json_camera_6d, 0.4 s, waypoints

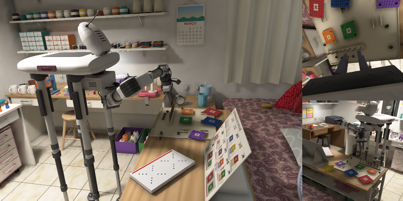R 137 -13 1547, 27 81 52, -22 57 -79, 28. Base. Camera 723, -5 -94 -34
{"arm": {"position": [0.137, -0.013, 1.547], "rotation": [0.939, -0.098, -0.328, -0.217, 0.572, -0.791], "gripper": 0.028}, "base": [0.000, 0.000, 0.000]}

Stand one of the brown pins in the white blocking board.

{"arm": {"position": [0.134, 0.056, 1.578], "rotation": [0.953, 0.050, -0.299, -0.298, 0.343, -0.891], "gripper": 0.024}, "base": [0.000, 0.000, 0.000]}
